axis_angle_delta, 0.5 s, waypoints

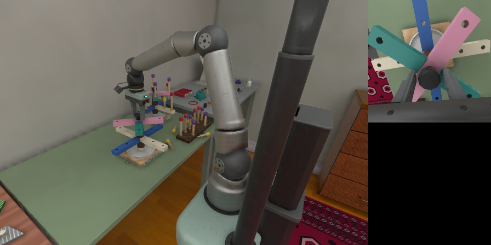R 525 -55 219, 0 0 -100, 100 -8 0, 45. Base. Camera -98 526 618, 48 -75 -46, -83 -55 4

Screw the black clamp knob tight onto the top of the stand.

position: 0.0 0.0 0.0; rotation: 0.00 0.00 1.00 62.5
base: 0.0 0.0 0.0
